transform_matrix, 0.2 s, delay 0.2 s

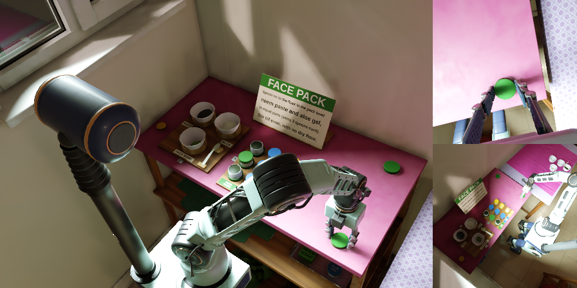R 367 -249 10, 0 -1 -100, 0 -100 1, 53. Base. Camera -275 -462 1146, 48 50 -72, 62 -77 -13
matrix: 1.000 -0.003 0.000 0.367 -0.003 -1.000 -0.010 -0.249 0.000 0.010 -1.000 0.010; gripper: 0.053
base: 0.000 0.000 0.000

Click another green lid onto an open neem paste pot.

matrix: 1.000 -0.004 0.000 0.367 -0.004 -1.000 -0.012 -0.249 0.000 0.012 -1.000 0.013; gripper: 0.045
